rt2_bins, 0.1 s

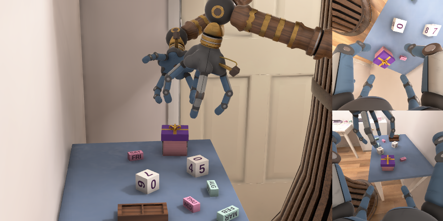R 455 -78 983, 4 91 -40, 70 -32 -64, 195, tips 0 -142 158, 140 0 161, 0 79 179, -79 0 179. L 411 154 996, 23 -5 -97, 5 100 -4, 129, tips 0 74 179, 74 0 179, 0 -75 179, -74 0 179. Base. Camera 523 1665 1472, -2 -95 -31, -100 2 0

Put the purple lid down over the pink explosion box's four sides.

0 128 128 128 128 128 128 0 128 128 128 128 128 128 128 128 128 128 128 128 125 131 132 126 124 128 86 128 128 128 128 128 128 128 128 128 128 128 128 128 128 128
